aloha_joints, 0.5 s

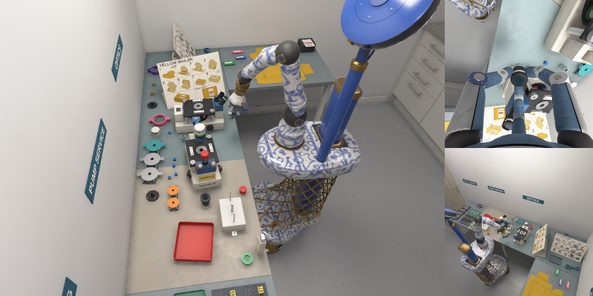R joints -4 11 -53 136 35 33 -68, 326 -214 1001, 22 0 -97, 96 -14 22, 23, tips 0 -19 146, 17 10 146, -17 10 147. Torso joints 592. Base. Camera 551 991 2093, -9 -66 -75, -99 14 0
[-0.073, 0.191, -0.924, 2.374, 0.604, 0.582, -1.184, 0.16, 0.000, -0.019, 0.146, 0.017, 0.010, 0.146, -0.017, 0.010, 0.147, 0.592, 0.000, 0.000, 0.000]

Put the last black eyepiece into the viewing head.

[0.218, 0.227, -1.049, 2.133, 0.811, 0.910, -1.251, 0.06, 0.000, -0.003, 0.138, -0.001, -0.001, 0.135, 0.004, -0.003, 0.134, 0.591, 0.000, 0.000, 0.000]
